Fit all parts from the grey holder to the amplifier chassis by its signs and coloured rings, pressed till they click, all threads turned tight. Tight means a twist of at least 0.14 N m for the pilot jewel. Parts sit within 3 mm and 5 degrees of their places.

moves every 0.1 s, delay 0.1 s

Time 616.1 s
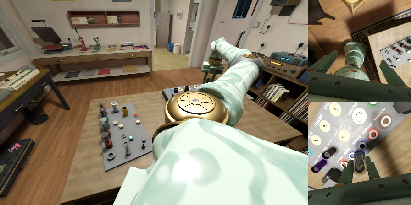C539 R588594410499600500593500464031e576540342 L413547255499600501531500595110e421495186 E428539

R502507502
hold
hold
hold
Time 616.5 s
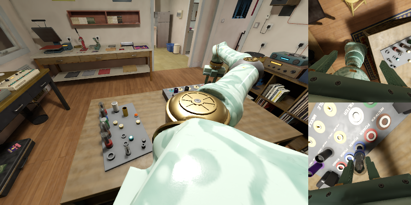C539 R590597410499600500593500464031e576542341 L413547255499600500531500595110e421495186 E428539

hold
hold
R500502503
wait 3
R502508504e504506495
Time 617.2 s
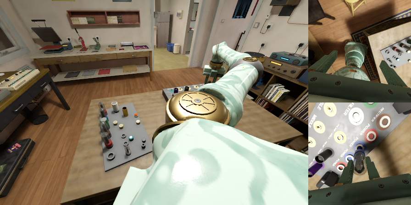C539 R590598410499600500593500464031e576542341 L413547255499600500531500595110e421495186 E428539

R503515506
R502517506
R501514504
R500510503
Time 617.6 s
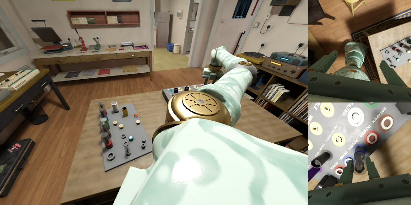C539 R591604411499600500593500464031e574547343 L413547255499600500531500595110e421495186 E428539

R500507502
R500505502
R500505503
hold
